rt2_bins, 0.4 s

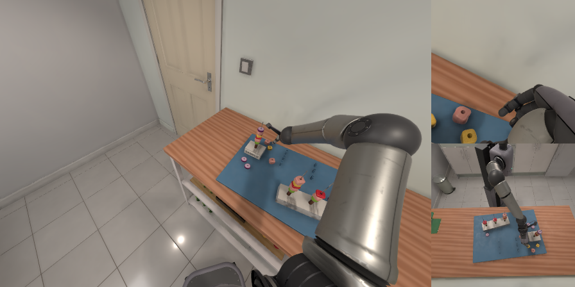R 579 -452 114, 38 12 -92, 42 -91 6, 26, tips 13 13 104, 12 65 105, 5 37 62, -8 34 55. Base. Camera 130 -21 637, 68 -16 -72, -23 -97 0

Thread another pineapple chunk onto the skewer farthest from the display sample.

0 140 120 102 133 135 183 173 128 128 128 128 128 128 128 128 128 128 128 128 128 128 128
